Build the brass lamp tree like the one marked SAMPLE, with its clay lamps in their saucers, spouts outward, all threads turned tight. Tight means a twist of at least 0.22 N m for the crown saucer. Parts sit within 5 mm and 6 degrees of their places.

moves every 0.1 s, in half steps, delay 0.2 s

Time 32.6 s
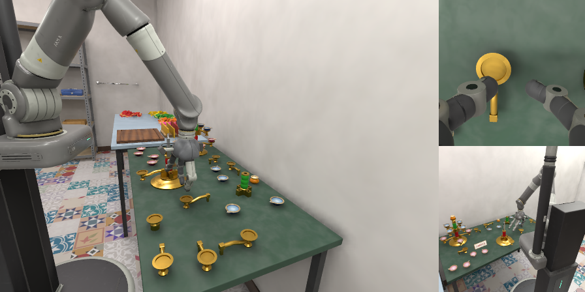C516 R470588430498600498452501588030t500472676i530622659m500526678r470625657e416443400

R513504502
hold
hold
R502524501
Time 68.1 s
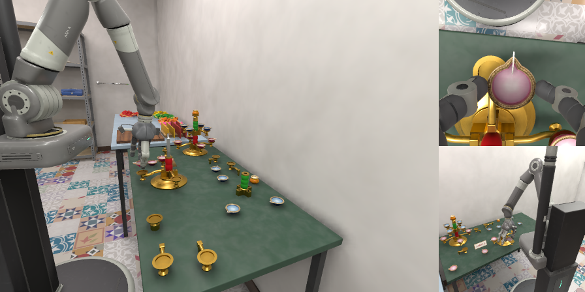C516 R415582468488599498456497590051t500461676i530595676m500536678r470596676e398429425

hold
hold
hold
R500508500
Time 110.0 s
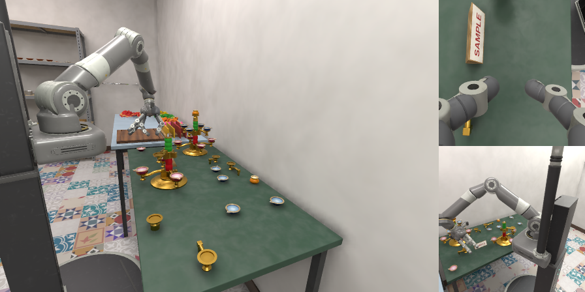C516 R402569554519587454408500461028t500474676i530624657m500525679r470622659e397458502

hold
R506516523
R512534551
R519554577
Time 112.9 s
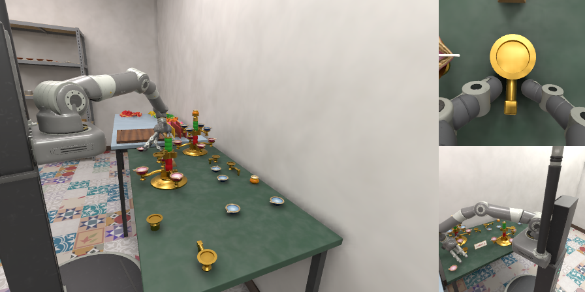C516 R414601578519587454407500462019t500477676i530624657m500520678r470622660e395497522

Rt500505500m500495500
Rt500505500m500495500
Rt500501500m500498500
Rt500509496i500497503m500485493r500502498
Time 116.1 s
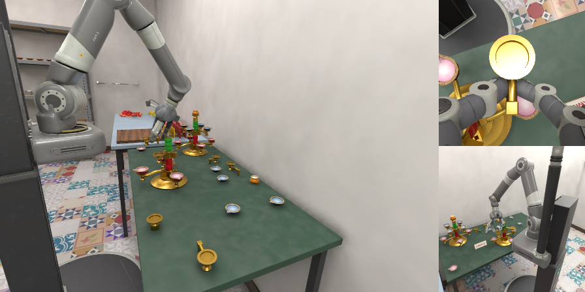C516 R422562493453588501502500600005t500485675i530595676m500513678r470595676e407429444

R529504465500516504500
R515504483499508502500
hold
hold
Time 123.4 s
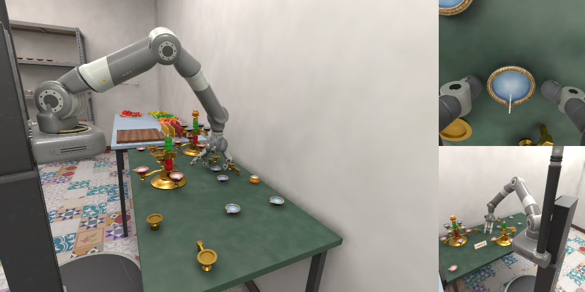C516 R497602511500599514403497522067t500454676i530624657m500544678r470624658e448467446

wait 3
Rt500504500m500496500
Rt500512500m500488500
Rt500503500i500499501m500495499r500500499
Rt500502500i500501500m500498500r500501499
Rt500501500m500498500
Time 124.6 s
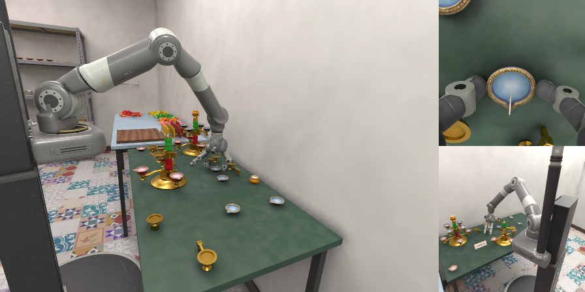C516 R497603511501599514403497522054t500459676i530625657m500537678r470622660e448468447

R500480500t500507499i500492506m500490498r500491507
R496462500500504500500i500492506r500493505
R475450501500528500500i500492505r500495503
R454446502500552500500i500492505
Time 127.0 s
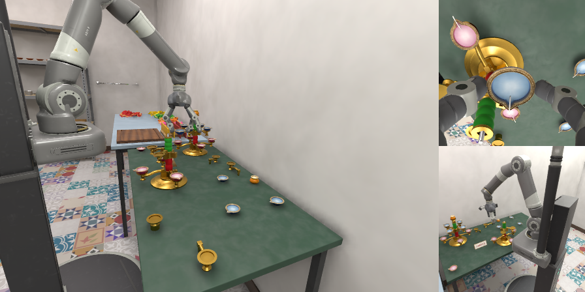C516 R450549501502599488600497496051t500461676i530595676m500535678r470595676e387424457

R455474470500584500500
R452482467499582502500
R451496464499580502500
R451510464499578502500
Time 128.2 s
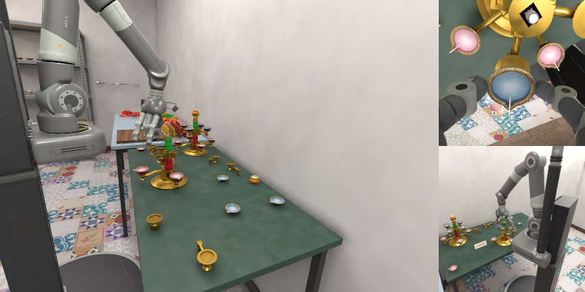C516 R423556482487599500479497402051t500461676i530595676m500535678r470595676e375419440

R500500500
hold
hold
R500508500
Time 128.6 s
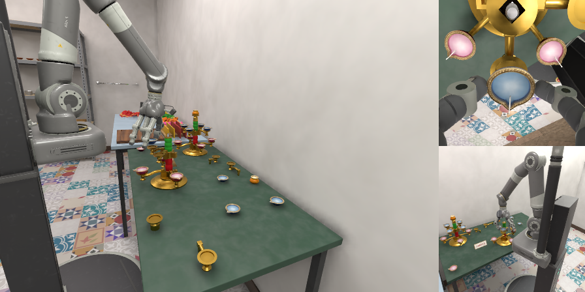C516 R422558481487599501472497404051t500461676i530595676m500535678r470595676e375419441

R500516500501498498500
R501518503
R500514500
R500510500
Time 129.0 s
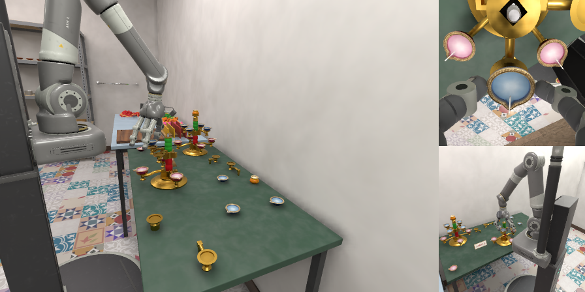C516 R422560482488599501473498404051t500461676i530595676m500535678r470595676e376419442

R500506500
hold
hold
R500500500
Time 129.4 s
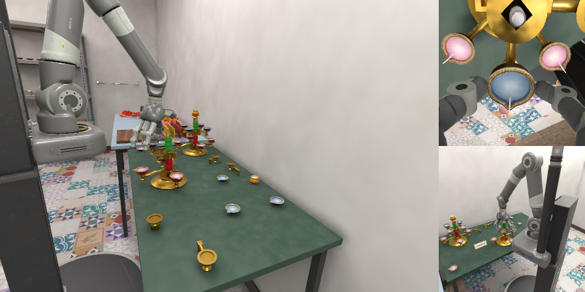C516 R422563482488599501473498404051t500461676i530595676m500535678r470595676e377420444

hold
Rt500505499m500492498
Rt500502500m500497500
Rt500499500m500501500
Rt500498500m500502500
Rt500496500m500503500
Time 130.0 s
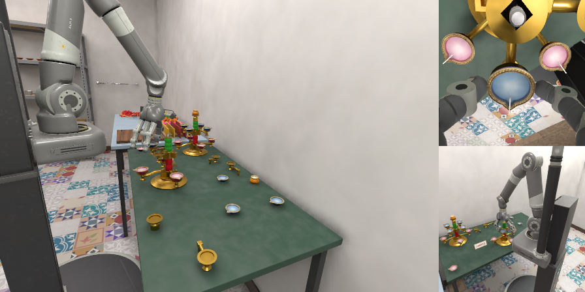C516 R422563482488599501473498404052t500460676i530595676m500536678r470595676e377420444

Rt500495500m500504500
Ri500515492m500505500r500514492
Rt500498500i500517491r500520489
Ri500520488r500522486
Ri500516489r500517488
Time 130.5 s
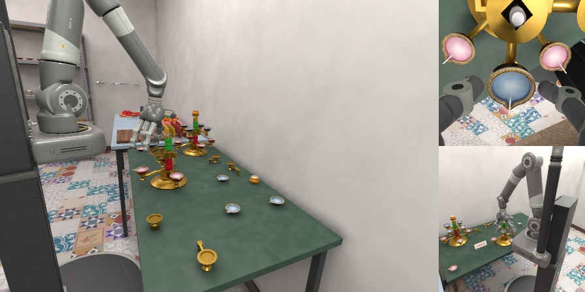C516 R422563482488599501473498404062t500456676i530601673m500541678r470601673e377420444

Ri500513490r500511491
Ri500509493r500507494
Rr500504497
R502498501i500502498
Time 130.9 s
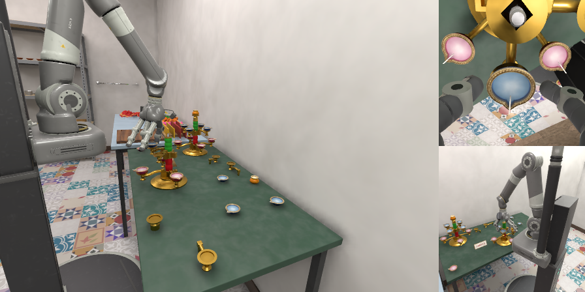C516 R422563482488599501473498404063t500456676i530621660m500542678r470622659e377420444

R502492501
R500470500
R503450504500502500500i500501499
R521456529498510495500
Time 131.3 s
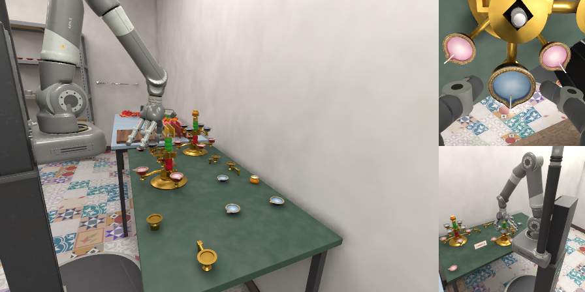C516 R423562482488599501473498404063t500456676i530624658m500542678r470625657e377420444

R544474560495520488500
R560488584490530484500
R570494592488540480500
R576502590487544478500
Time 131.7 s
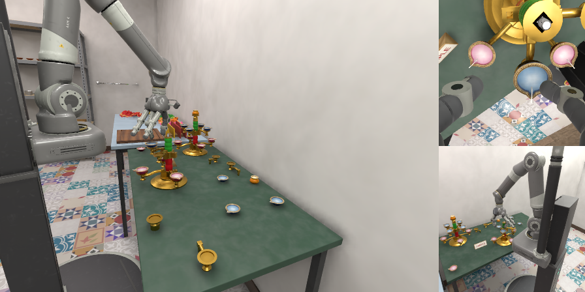C516 R429553491494600499463497407063t500456676i530624657m500542678r470625657e375419442

R580510581485544477500
R575518560486538479500
R564522541488532483500
R562524529489530486500e500546597
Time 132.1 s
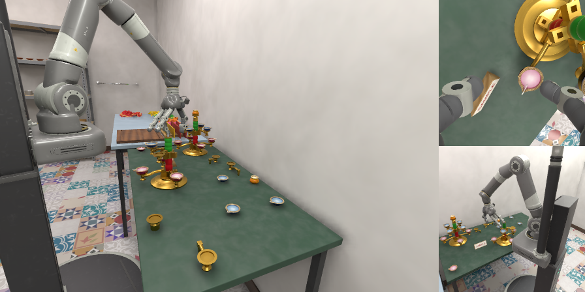C516 R446554509508599487435495425063t500456676i530624657m500542678r470625657e383425461

R566528524487530487500e489562615
R570534522484530487500e495576616
R579540513486530488500e510590608
R589546507485528490500e531600594
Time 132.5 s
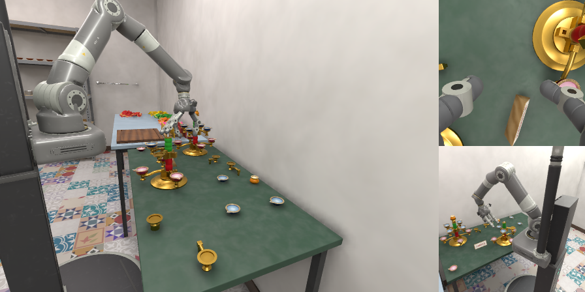C516 R460560515513596475418496443063t500456676i530624657m500542678r470625657e385435483

R596550506486526493500e552608580
R606556502492518494500e558614567
R613558499497506496500e568608543
R614558500
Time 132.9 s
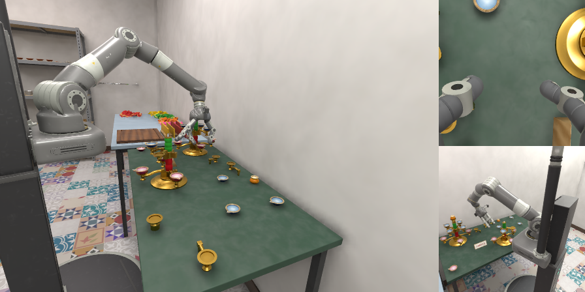C516 R480570517511592461408495462063t500456676i530624657m500542678r470625657e392458505

R616558501
R609556497
R598552498
R574540499
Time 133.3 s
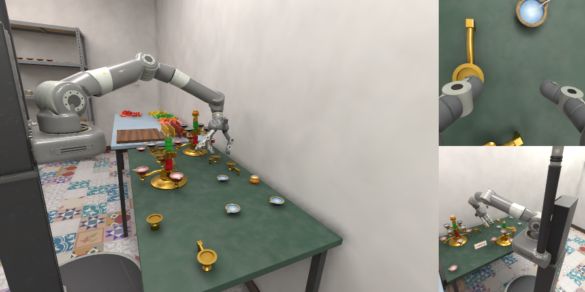C516 R505583517511591460407495464063t500456676i530624657m500542678r470625657e410481510

R555528498
R530512499
hold
hold
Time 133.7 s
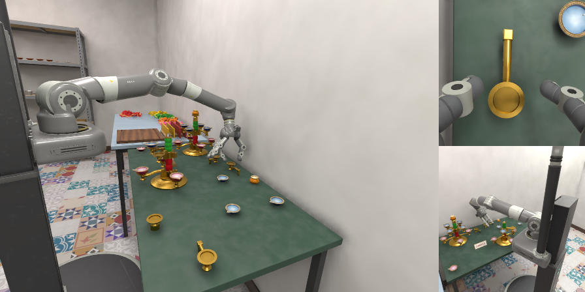C516 R519591517511591460407495463063t500456676i530624657m500542678r470625657e426498505

hold
hold
hold
R502498501
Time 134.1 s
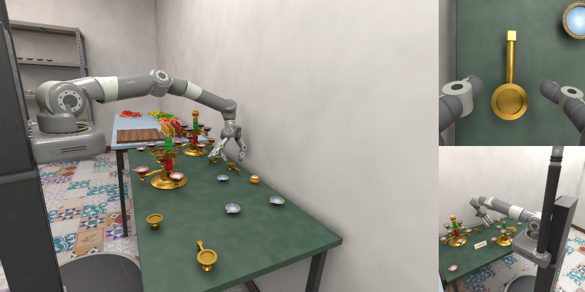C516 R520591517512591461407496463063t500456676i530624657m500542678r470625657e426499504

hold
hold
hold
R503524490t500507500m500493500
R506546483t500512500m500488500
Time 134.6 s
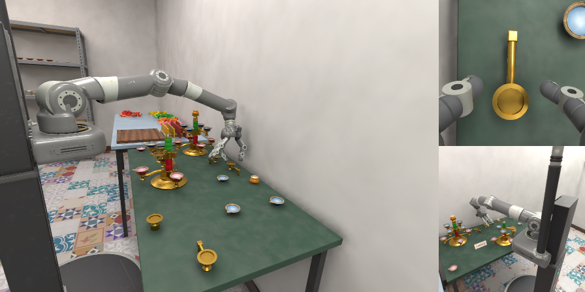C516 R520591517512591461407496463063t500456676i530624657m500542678r470625657e426499504

R507550481t500512500m500488500
R504536488t500512500m500488500
R502522492t500504499i500499501m500495499
R501514494t500511497i500495504m500483495r500497503
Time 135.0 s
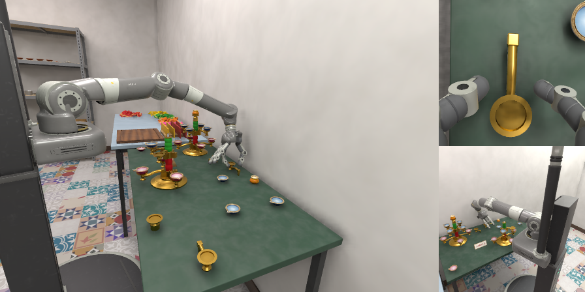C516 R521599514512591461407496463046t500464676i530624657m500533678r470625657e428502503

R502506496t500502500i500501500m500497500r500500499
R500502500t500509498i500497503m500487496r500498502
Rt500499502i500503497m500505503r500502498
Rt500499501m500505502
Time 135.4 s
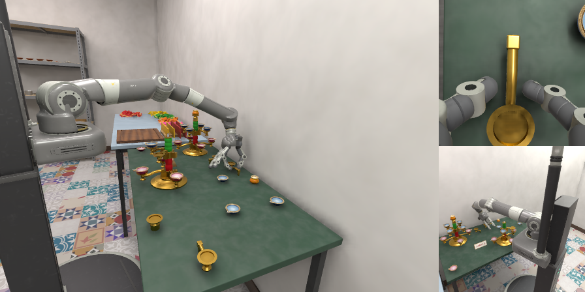C516 R522602513512591461407496463024t500473674i530622659m500520676r470623659e428504503

Rt500501502m500502503
Rt500504501m500497501
Rm500495500
Rt500505500m500494500
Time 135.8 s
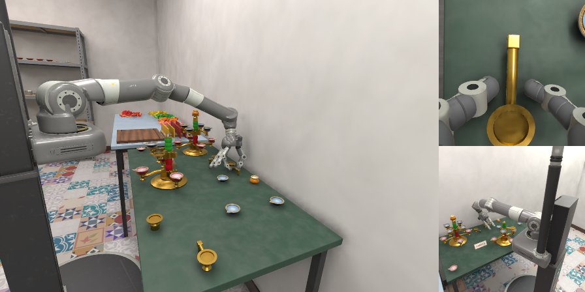C516 R522602513512591461407496463027t500473676i530620661m500524678r470622659e429504503

Rt500506500m500494500
Rt500506500m500495500
Rt500506500m500494500
Rt500506500m500498500
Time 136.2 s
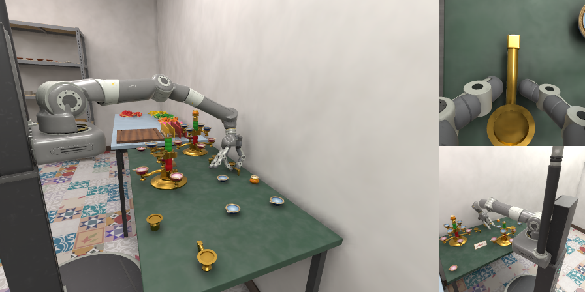C516 R522602513512591461407496463015t500479676i530619662m500517678r470621660e428504503

Rt500501499m500498499
Rt500510496i500503497m500484493r500501499
Rt500518491i500499500m500470484r500498502
Rt500525487i500496503m500462477r500494505
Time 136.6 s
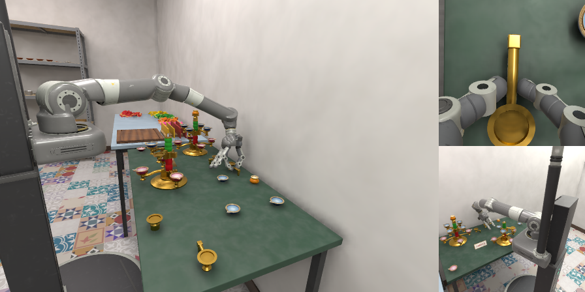C516 R522602513512591461407496463009t500483676i530619662m500515679r470621660e428504503

R500494500i500495504m500464479r500492506
R500478500i500496503m500463479r500491506
R498462499500496500500i500497502r500493505
R488462496504480502500r500492505
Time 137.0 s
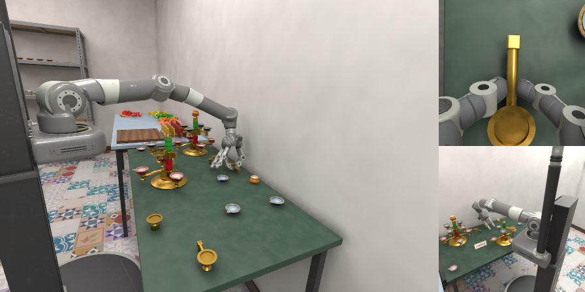C516 R522602513512591461407496463004t500485675i530611668m500513678r470614666e428504503

R476472495505462503500i500499501r500492505
R469474491507450504500
R464474491506438505500r500495503
R462474487506428505500r500496502
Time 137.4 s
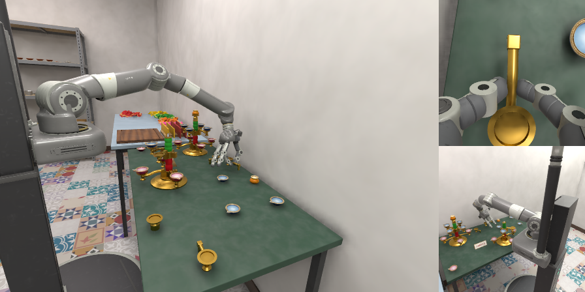C516 R518595512518593467417496445004t500485675i530607671m500513678r470605672e423492505

R460478486507420508500
R461478485506418510500e505398424
R464480482503418508500r500497501e516412412
R466482483501416507500e522426408
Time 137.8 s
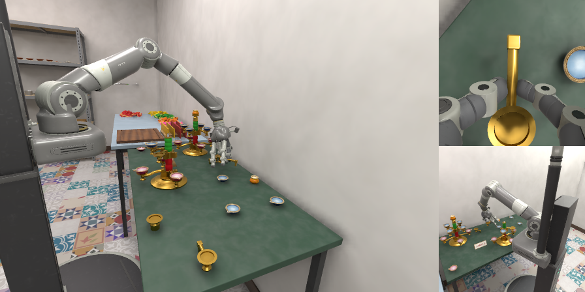C516 R510590510527595485460497408004t500485675i530608670m500513678r470600674e416468499

R465484485501416507500r500497501
R468486484501418507500r500496501
R470490480500420504500
R471492481501420503500
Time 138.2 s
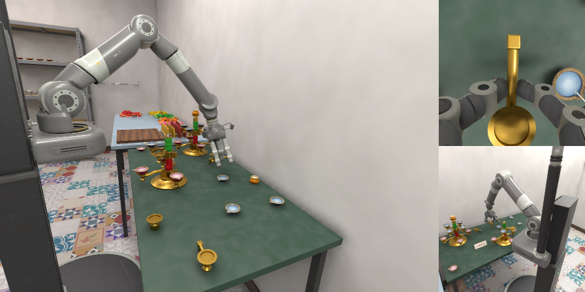C516 R502586507527596503523497403004t500485675i530608670m500513678r470597675e419451479

R471494481501420503500
R474496480499420502500
R474500480501420503500
R472502479501418503500
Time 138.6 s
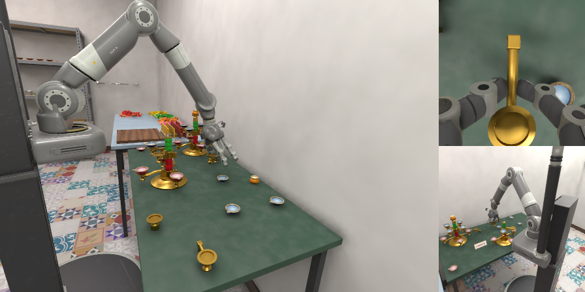C516 R496585504519597517575497434004t500485675i530608670m500513678r470594676e426445459

R473502478501416503500e536520411
R472504479499416502500e536528420
R474506480499418502500e532530436
R473506482501418503500
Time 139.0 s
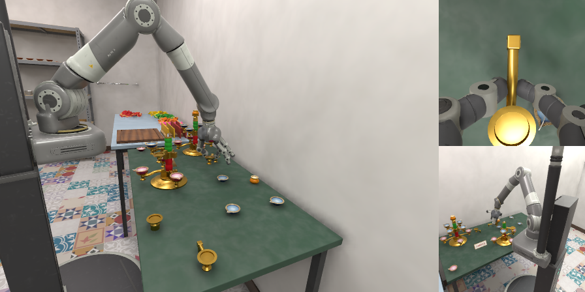C516 R489585500505597525600496492004t500485675i530608670m500513678r470594676e433446440

R470504485501416503500
R470502485499416502500
R467500486501416503500
R466500487503416504500
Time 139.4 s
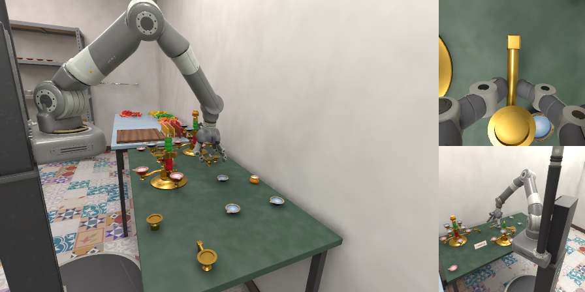C516 R483586496489597523585497553004t500485675i530608670m500513678r470594676e438452428

R466500487502416505500
R464500486501418507500
R460498486503418508500
R459500484502418510500e513518509
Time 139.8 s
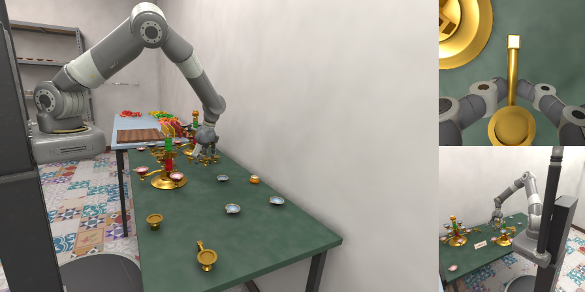C516 R475586492475596513536497593004t500485675i530608670m500513678r470594676e442457425

R459500484500424509500e512516515
R462502487498432508500
R467502490498448508500
R476502490497464505500
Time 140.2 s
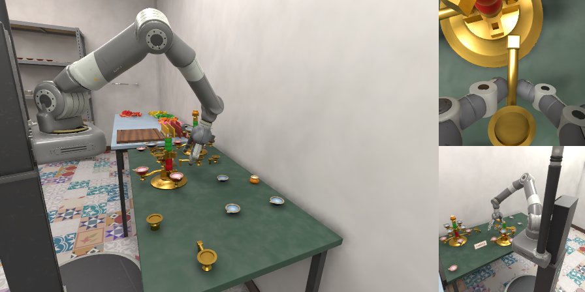C516 R466586489466594496478496597004t500485675i530608670m500513678r470594676e445461426

R488500494499480502500
hold
hold
hold
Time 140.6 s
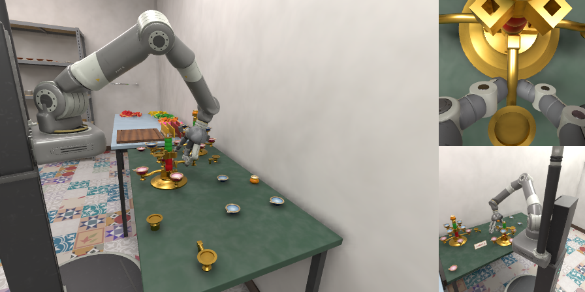C516 R462586487465593487455496589004t500485675i530608670m500513678r470594676e445461430

hold
hold
R498500499
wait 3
R496504498501502503500
R496510496503504504500
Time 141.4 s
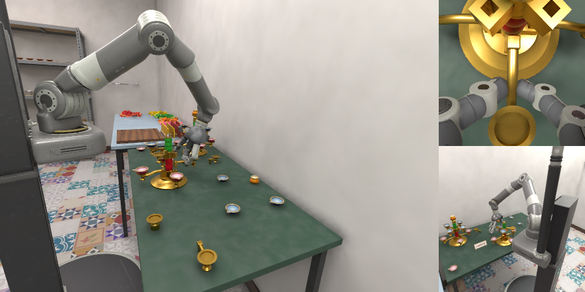C516 R461587487465593487456496590004t500485675i530608670m500513678r470594676e445461430

R497514496
R498514499
R498518499
R498520499
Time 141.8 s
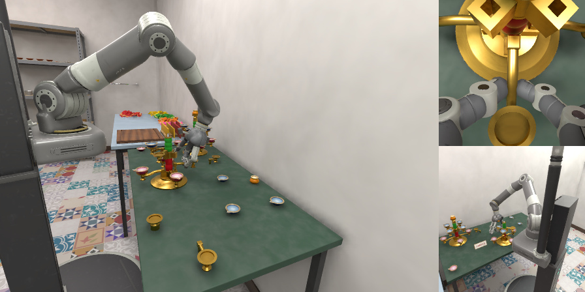C516 R461589486464592489458494590004t500485675i530608670m500513678r470594676e446462428

R500518500
R500512500
R500508500
hold
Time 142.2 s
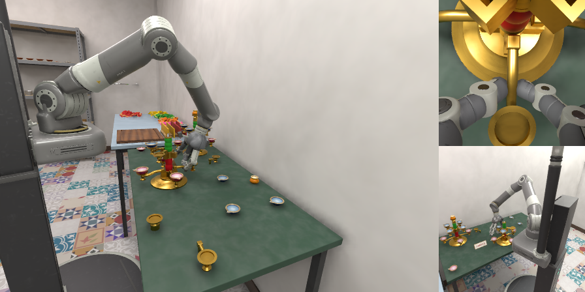C516 R461593486463592489457494590004t500485675i530608670m500513678r470594676e448465429

R500500500
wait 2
R500500500t500512495m500480491
Rt500499500m500499500
Rt500498500m500501500
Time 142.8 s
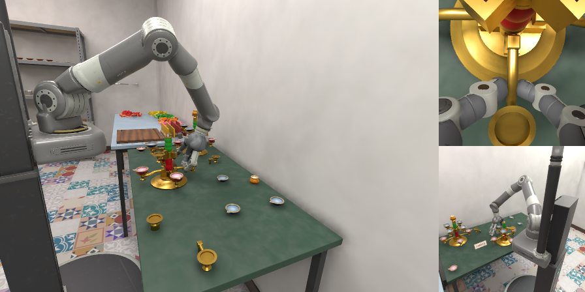C516 R461594486464592489457494590004t500485675i530608670m500513678r470594676e448465429

Rt500498500m500502500
Rt500497499m500503499
Rt500492500i500505497m500508500r500509496
Rt500482500i500509494m500518499r500519490
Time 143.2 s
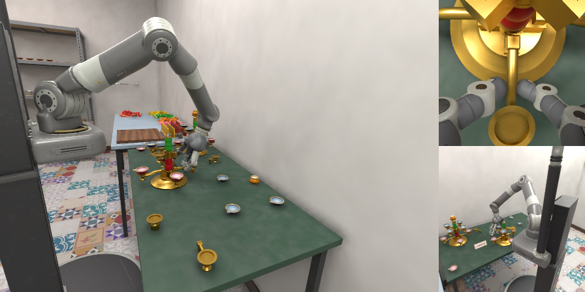C516 R461594486464592489457494590009t500482675i530608670m500515678r470594676e448465429

Rt500476501i500512491m500523500r500518490
Rt500478500i500510492m500522500r500516490
Rt500485500i500508493r500513491
Ri500505495r500511492
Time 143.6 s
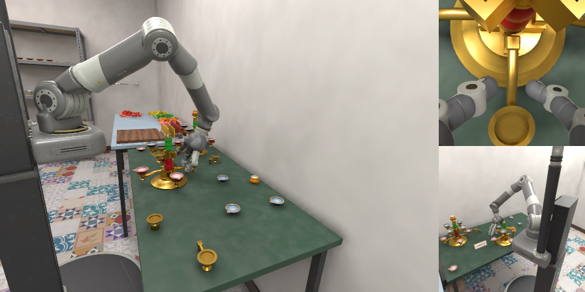C516 R461594486464592489457494590038t500468676i530615665m500530678r470609669e448465429

Ri500504497m500503500r500507494
Rr500503497
Rr500502498
Rr500504496
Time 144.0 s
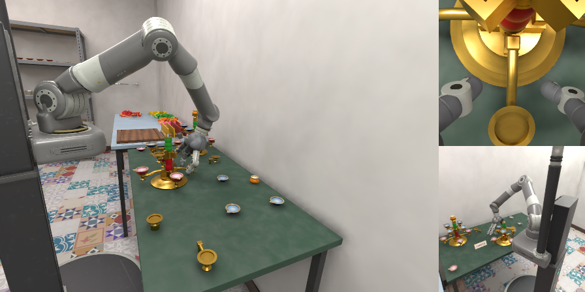C516 R461594486464592489457494590066t500454676i530623658m500544678r470623659e448465429

hold
R498498499
Rr500505496
R500482500
R500458500r500503497
R492444516
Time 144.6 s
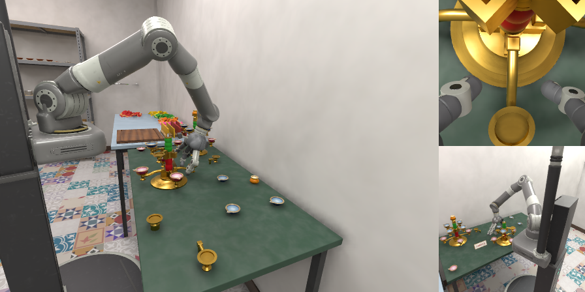C516 R460594486464592489457494590066t500454676i530624657m500544678r470622659e448465429

R476450544e486478515
R458458570e489486530
R444462584e489486544
R434464590501510498500e485480544
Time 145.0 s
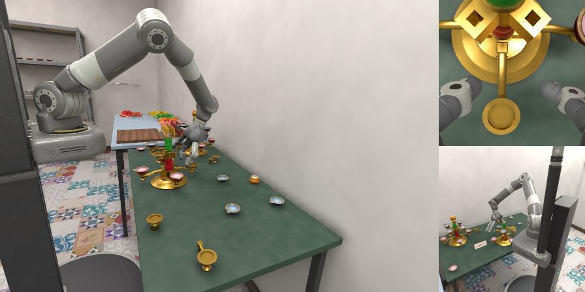C516 R458584490464593489457494590066t500454676i530624657m500544678r470625657e444459430

R427470591502524492500e476472535
R423476586504536488500
R419480585504544488500
R416486583502550487500
